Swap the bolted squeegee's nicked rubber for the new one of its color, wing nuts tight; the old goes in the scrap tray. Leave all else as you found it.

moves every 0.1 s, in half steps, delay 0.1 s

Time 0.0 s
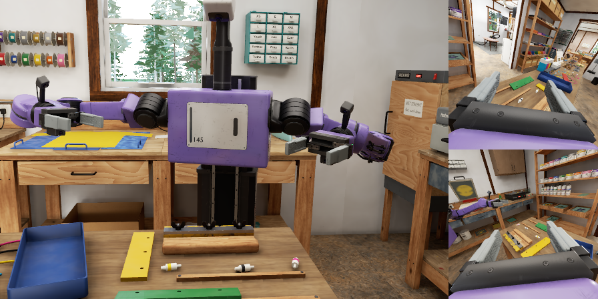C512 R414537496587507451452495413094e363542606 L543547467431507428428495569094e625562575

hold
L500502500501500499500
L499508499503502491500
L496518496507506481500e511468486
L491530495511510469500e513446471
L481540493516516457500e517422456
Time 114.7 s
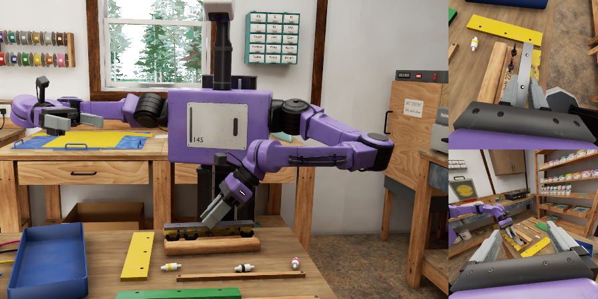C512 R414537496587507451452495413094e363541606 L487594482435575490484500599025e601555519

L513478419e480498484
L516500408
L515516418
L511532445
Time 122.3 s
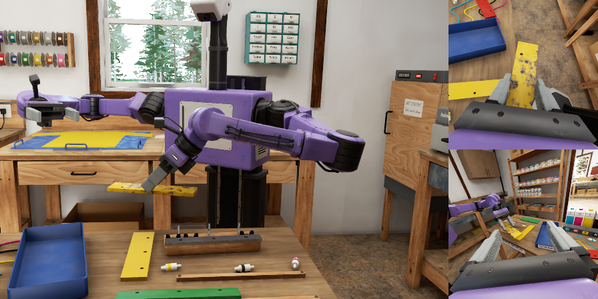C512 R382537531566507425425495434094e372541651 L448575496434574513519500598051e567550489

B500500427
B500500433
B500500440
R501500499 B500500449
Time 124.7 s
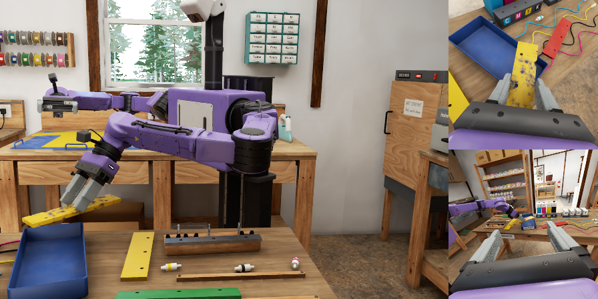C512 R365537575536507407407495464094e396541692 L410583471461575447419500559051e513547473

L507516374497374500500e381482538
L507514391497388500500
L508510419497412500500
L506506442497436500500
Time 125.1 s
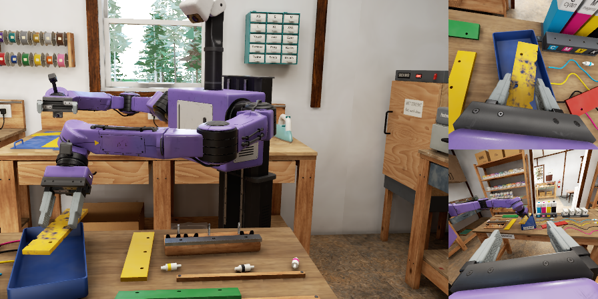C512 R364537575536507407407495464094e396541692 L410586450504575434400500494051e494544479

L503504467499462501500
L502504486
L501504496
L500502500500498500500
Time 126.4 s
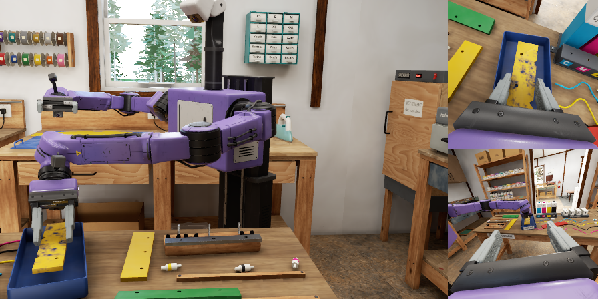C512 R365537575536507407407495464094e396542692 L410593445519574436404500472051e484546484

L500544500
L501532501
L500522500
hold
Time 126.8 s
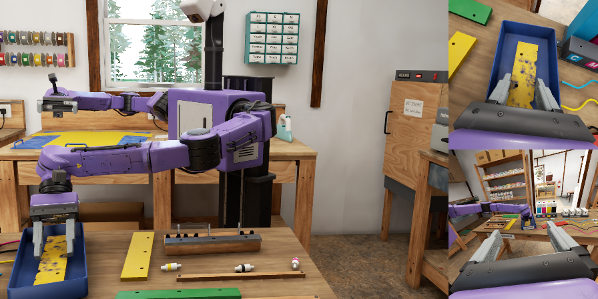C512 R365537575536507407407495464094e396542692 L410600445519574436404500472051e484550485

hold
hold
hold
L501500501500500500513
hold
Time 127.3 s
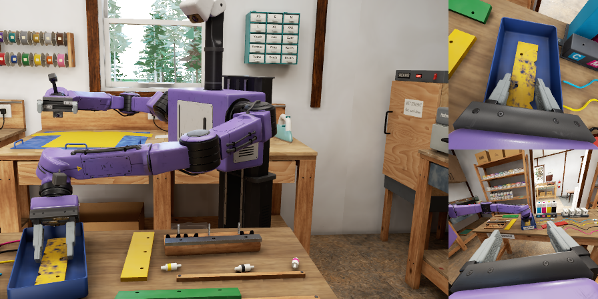C512 R365537575536507407407495464094e396542692 L410601445519574436404500472051e484551485

hold
L500500500
L499486504
L496462510
L496436518500500500505
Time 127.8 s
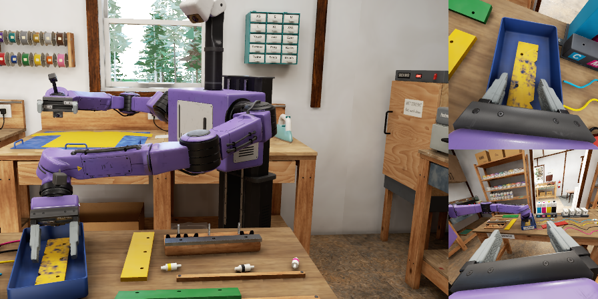C512 R365537575536507407407495464094e396542692 L410601445519574436404500472064e484550485

L501416525
L521418528500504500500
L547434526501506499500
Re500498500 L581458525501510499500e589474452
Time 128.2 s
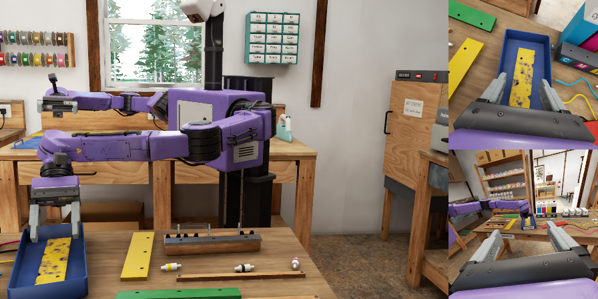C512 R364537575536507407407495464094e396542692 L411589448518574435404499473069e485544483

L611476528503514500500
L632492532503516500500
L644502534503518500500
L638520535503516500500
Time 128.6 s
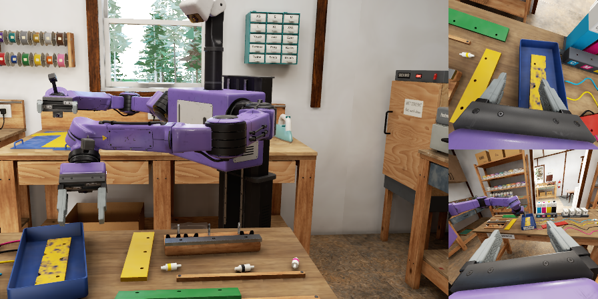C512 R364537575536507407407495464094e396541692 L426583452513575435402499480069e502540475

L621542529503514500500
L597556523503510497500
L568560515
L543552510501504499500
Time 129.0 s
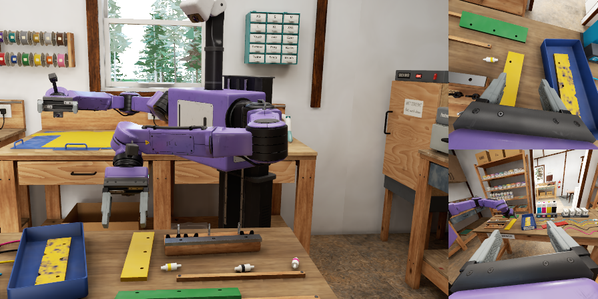C512 R365537575536507407407495464094e396541692 L446588457507575434401499489069e523542472

L521536507
L509520503
L504510501
hold
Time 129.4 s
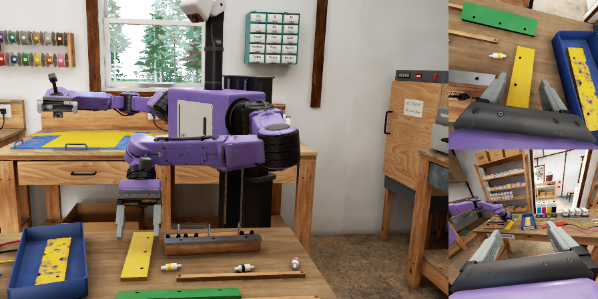C512 R365537575536507407407495464094e396541692 L451595458506575435400500490069e528544472

L500502500
hold
hold
L501514499500500500492
L504526496
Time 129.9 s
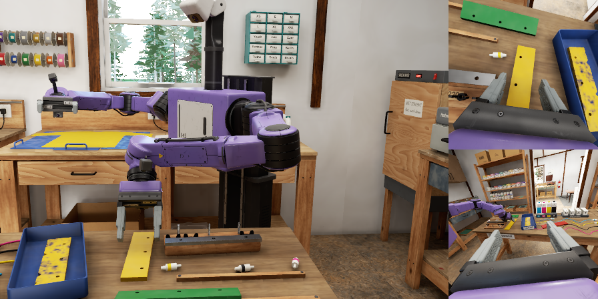C512 R365537575536507407407495464094e396541692 L451596458506576435400500490069e528544472

L504536493
L503534491
L503524494
hold
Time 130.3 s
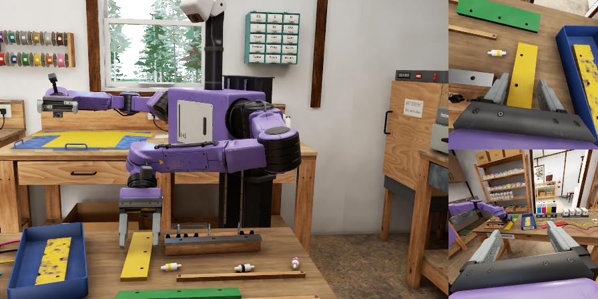C512 R365537575536507407407495464094e396541692 L452600457506576435400500490061e529546472

hold
hold
L500500500500500500460
L500500500500500500460
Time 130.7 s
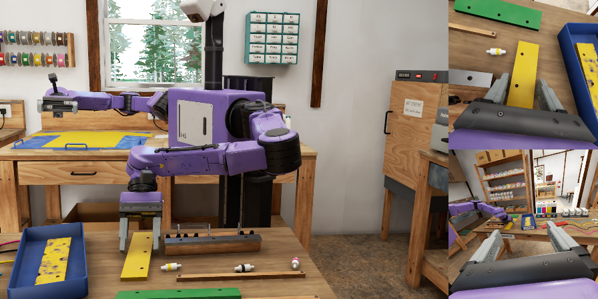C512 R365537575536507407407495464094e396541692 L452602457506576435400500490061e529547472

L500500500500500500460
L500500500500500500490
L500500500500500500490
L500500500500500500490
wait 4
L500478500
L500452500
L500428500
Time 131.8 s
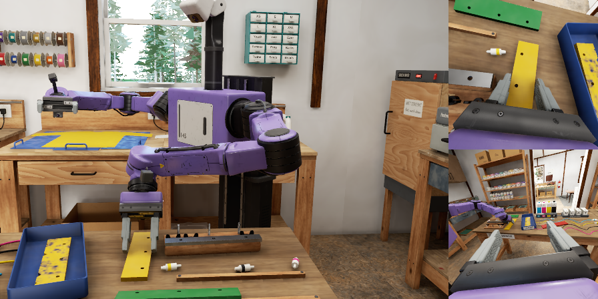C512 R365537575536507407407495464094e396541692 L452601457506576435400500490051e529547472

L502416504e507472498
L505406513
L506402522
L509410528
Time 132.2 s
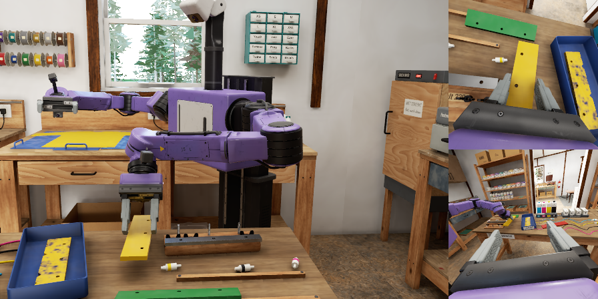C512 R365537575536507407407495464094e396541692 L452589458506576435400500490051e530542472

L509428528
L506454520
hold
hold
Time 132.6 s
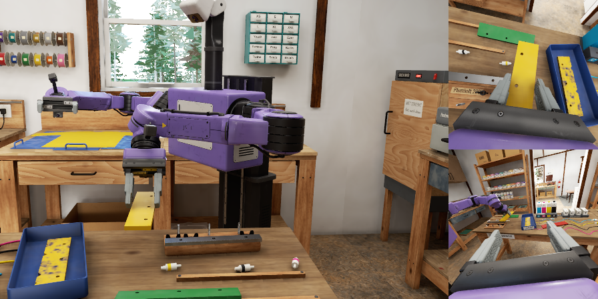C512 R365537575536507407407495464094e396541692 L454576462506576435400500490051e530536472

hold
hold
hold
B500500506
B500500517
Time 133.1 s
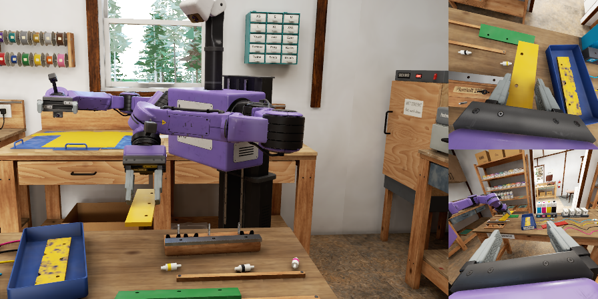C512 R365537575536507407407495464094e396541692 L454575462506576435400500490051e530535472

B500500531
R503500497 L504500498 B500500543
B500500553
R503500497 B500500561
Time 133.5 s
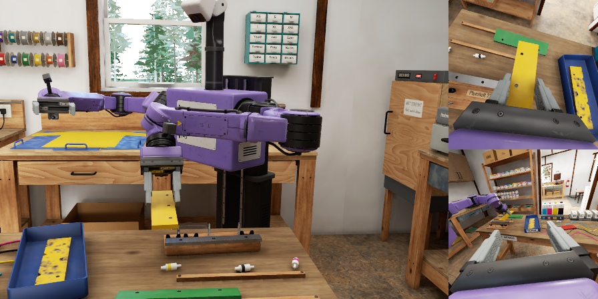C512 R368537562545507411411495455094e390541684 L468575458513575436402500480051e540535475

L503500500 B500500568
R501498499 B500500574
R501498499 B500500577
B500500578
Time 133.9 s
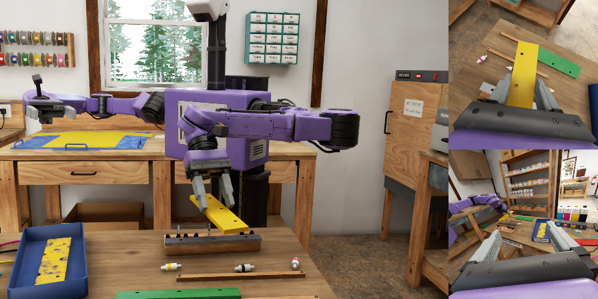C512 R379537535562507422422495437094e376541661 L499575455526576440408500460051e565535486

L501498501 B500500577
R500500500 B500500574
B500500569
B500500561
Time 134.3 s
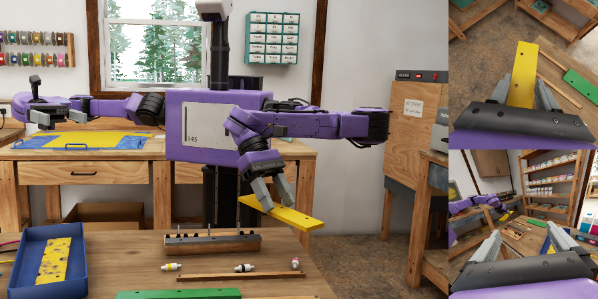C512 R398537510578507438438495421094e366541631 L533575459539576447419500441051e591536504

R499500501 B500500552
L497498500 B500500542
R497500503 B500500531
B500500518
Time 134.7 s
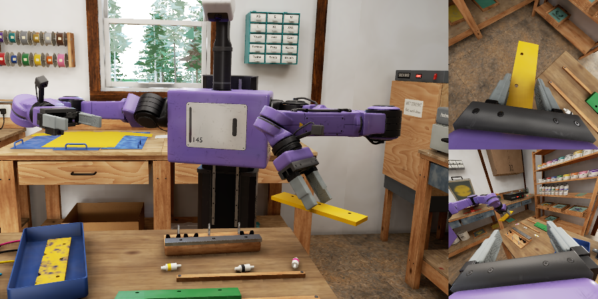C512 R413537496587507450451495413094e363541609 L553575465546576453429500430051e605535520

R497500503 L497500500
hold
L497500500
hold
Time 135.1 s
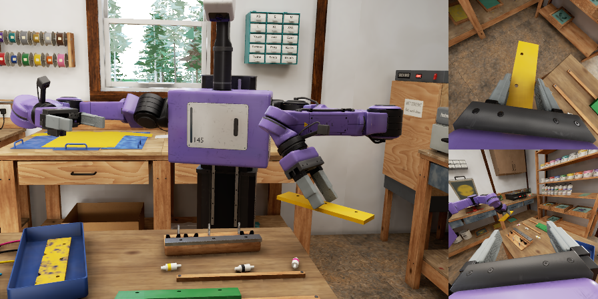C512 R415537495587507452452495412094e363541605 L556575466547575454430500428051e608535524

hold
L482502502500518500500
L458506507500540500500
L422512512500570500500
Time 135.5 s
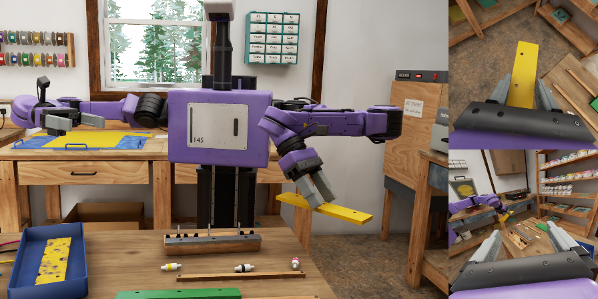C512 R415537495587507452452495412094e363541605 L554576466545576452427500431051e608536523

L393516517500596500500
L372520522500616500500
L358522528499628501500
L349522534500632503500
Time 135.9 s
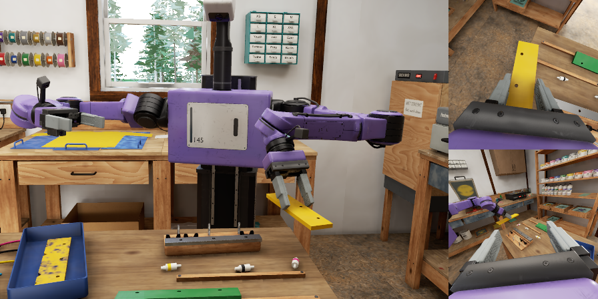C512 R414537495587507452452495412094e363541605 L538579469516576436403501477051e610539525

L348522538500634503500e516530521
L350520542500634503500e507526510
L353520545500634503500e494526494
L358520548500632503500
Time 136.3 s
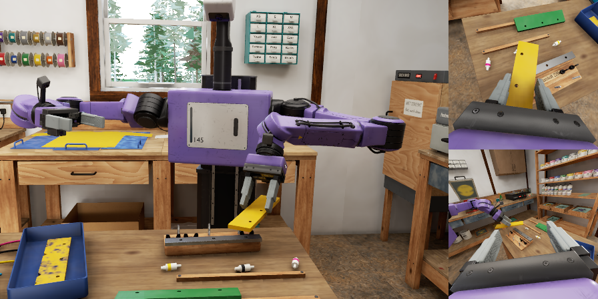C512 R415537495587507452452495412094e363541605 L514583475469576444413501549051e612544528

L365520549499628504500
L385516543499610504500
L409518535499590504500
L440522523499560504500
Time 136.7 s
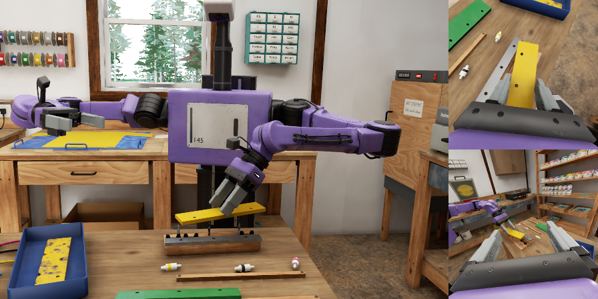C512 R414537495587507452452495412094e363541605 L493586483440576476464500593051e607547523

L466526515500534503500
L486522506499516501500
L494514503500506500500
L499508501
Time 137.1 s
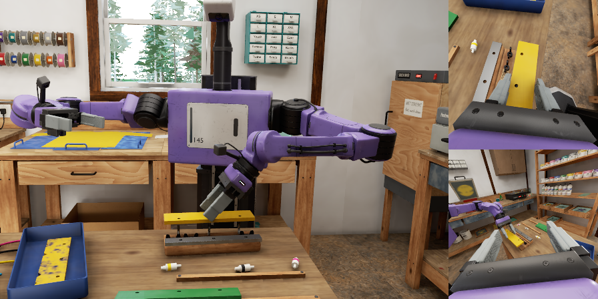C512 R414537495587507452452495412094e363541605 L487590485435575489484500599051e602549519

hold
hold
hold
hold
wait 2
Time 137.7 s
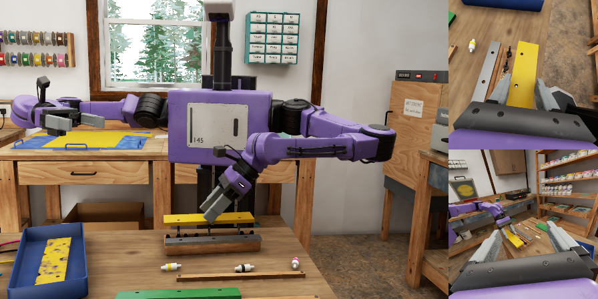C512 R414537495587507452452495412094e363541605 L487591486435575490484500599051e602549519

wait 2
L501500501
L501502501
L500504500
L500506500
L500508500
L500512500
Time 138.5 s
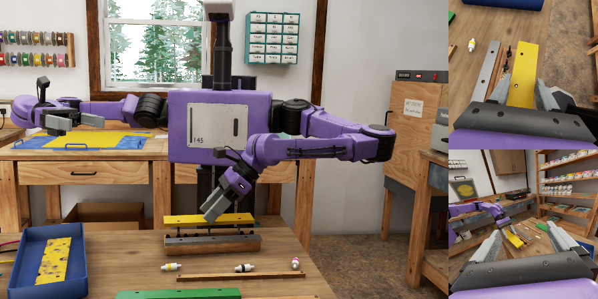C512 R414537495587507452452495412094e363541605 L487592486435575490484500599051e602550519

L501512501
L501514501
L501512501
L500512500
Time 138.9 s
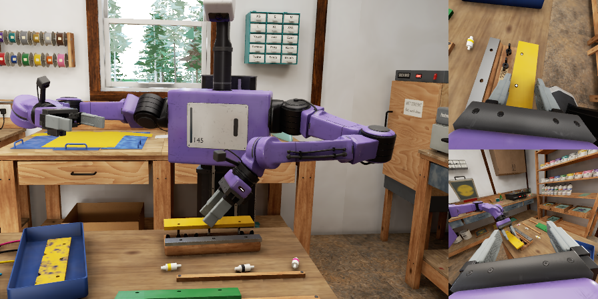C512 R414537495587507452452495412094e363541605 L487594486435575490484500599051e602550519

L500512500
L499514501
L500514503
L500514503
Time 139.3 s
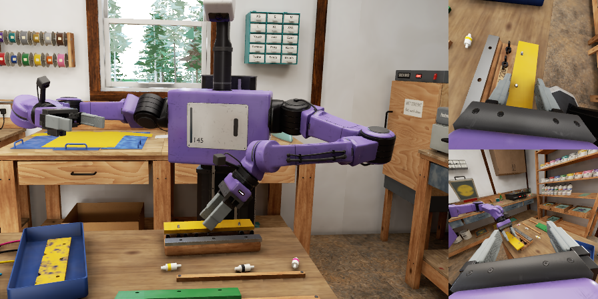C512 R414537495587507452452495412094e363541605 L487596486435575490484500599051e602551519

L501512501e500512503
L500512500
L500514500
L500512500
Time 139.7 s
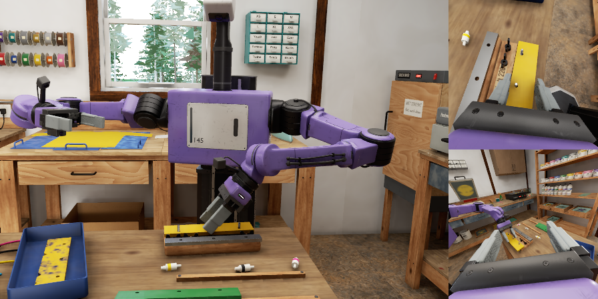C512 R414537495587507452452495412094e363541605 L487598486435575490484500599051e602553520

L500510500
hold
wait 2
L501504501
L501502501503500500512
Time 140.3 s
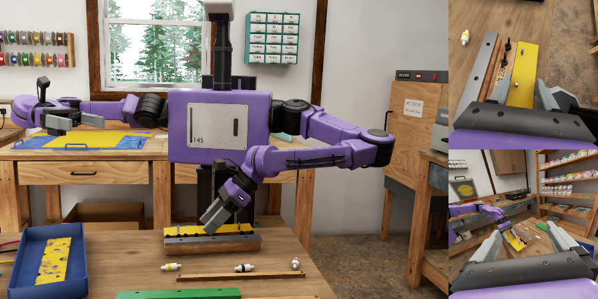C512 R414537495587507452452495412094e363541605 L487599486435575489484501599051e602553520

hold
L500500500
L499498501500500500500
L500494500
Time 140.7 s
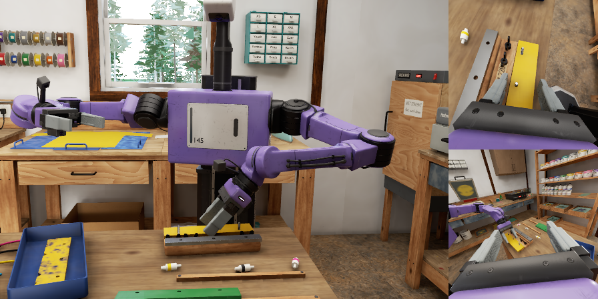C512 R415537495587507452452495412094e363541605 L487599486435575490484500599063e602553520

L507476501
L514454500500500500485
L518446484
L517450461
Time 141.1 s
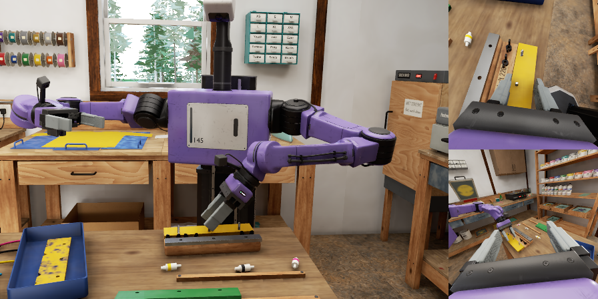C512 R414537495587507452452495412094e363541605 L488595486435575489484500599048e603552520

L516466425
L514478398
L513488396499502501500
L511494416
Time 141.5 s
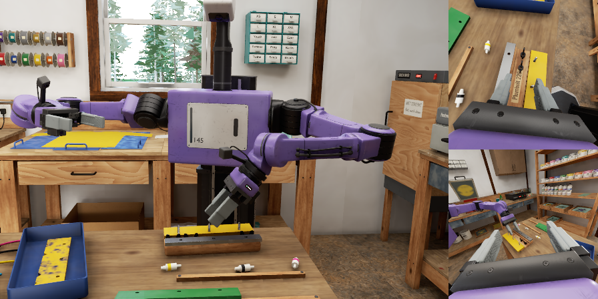C512 R414537495587507452452495412094e363541605 L491589474435576490484500599048e602549519

L506500448499500501500
L502504474
L501506490
hold
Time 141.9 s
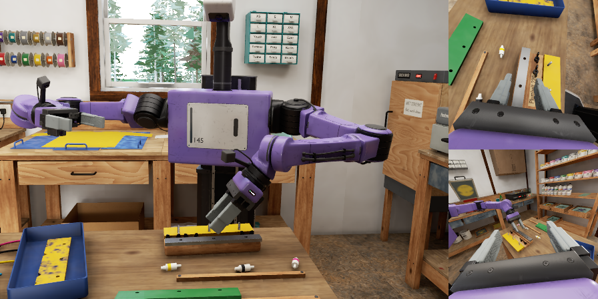C512 R414537495587507452452495412094e363541605 L491589465435575490485500599048e598549516

hold
hold
hold
L500514500500500500493
L499526499500502500500
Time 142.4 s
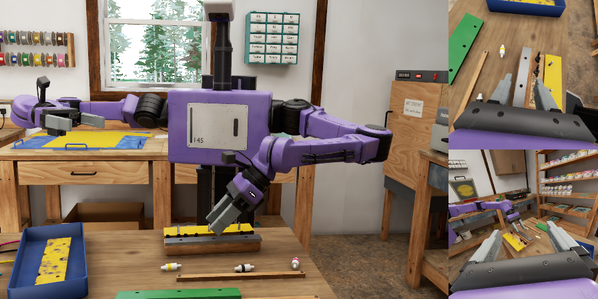C512 R414537495587507452452495412094e363541605 L491590465435575489484500599048e598549516

L496536496
L493534496
L494524497
L497512500
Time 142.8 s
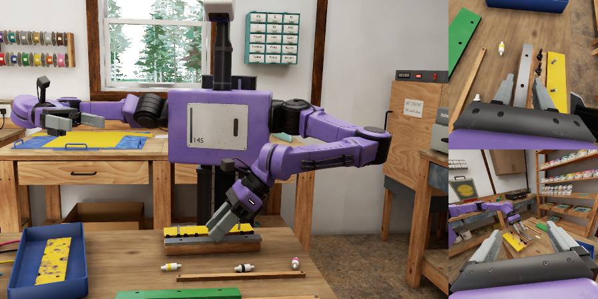C512 R415537495587507452452495412094e363541605 L491594465435575490485500599041e597551516

hold
hold
L500500500500500500460
hold
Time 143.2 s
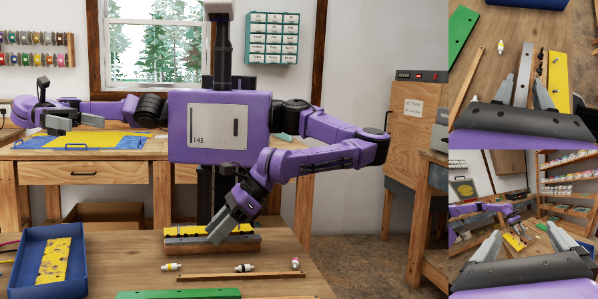C512 R414537495587507452452495412094e363541605 L490596465435575490485500599041e597552516

hold
hold
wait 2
L500478500
L500460506e504490501
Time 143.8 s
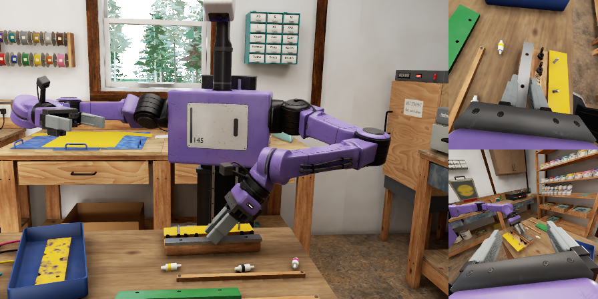C512 R414537495587507452452495412094e363541605 L490596464435575490485500599025e597552516

L495454526e507492504
L490466551500498500500e517490511
L485482580e523494516
L481492595e525496518
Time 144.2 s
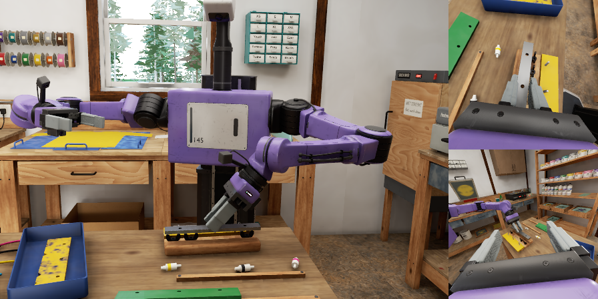C512 R414537495587507452452495412094e363541605 L490590469435575490484500599025e598550516

L484502584500498500500
L489510561
L495512531
L498510514
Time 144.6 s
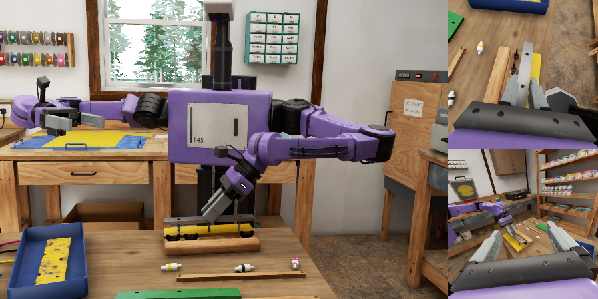C512 R414537495587507452452495412094e363541605 L487590482435575489483500599025e601550519

hold
hold
L500502500
hold
hold
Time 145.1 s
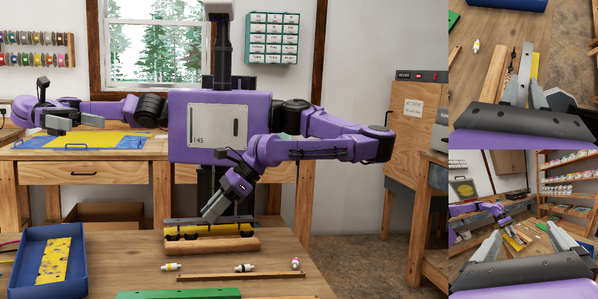C512 R414537495587507452452495412094e363541605 L487591483435575489483500599025e602550519

hold
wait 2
L503500500500502500500
hold
hold
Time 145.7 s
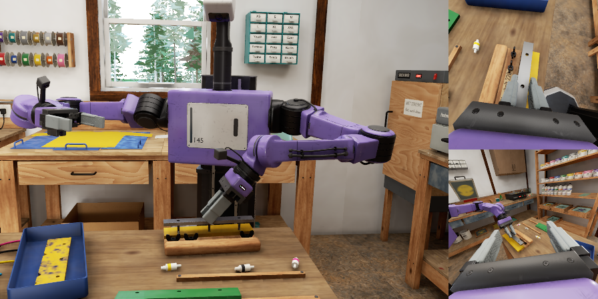C512 R414537495587507452452495412094e363541605 L487592483435575489484500599025e602550519

L500502500
L500506500
L500510500
L500512500
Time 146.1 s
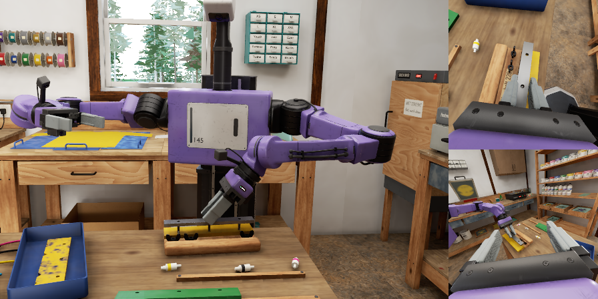C512 R414537495587507452452495412094e363541605 L487592483435575489484500599025e602550519

L500512500
L500512500
L500512500
L501514501
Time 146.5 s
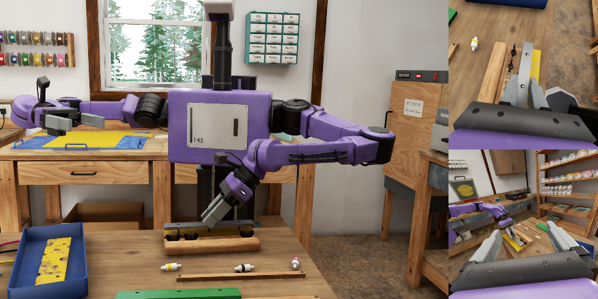C512 R414537495587507452452495412094e363541605 L487595482435575489484500599025e602551519

L501514501
L501514501
L500512500
L500512500
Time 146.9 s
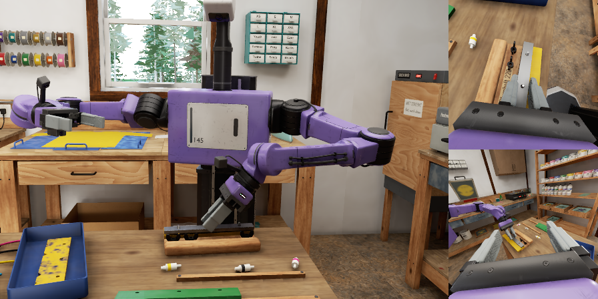C512 R414537495587507452452495412094e363541605 L488597483435575489484500599025e602552519

L500510500
hold
hold
hold
L500504500
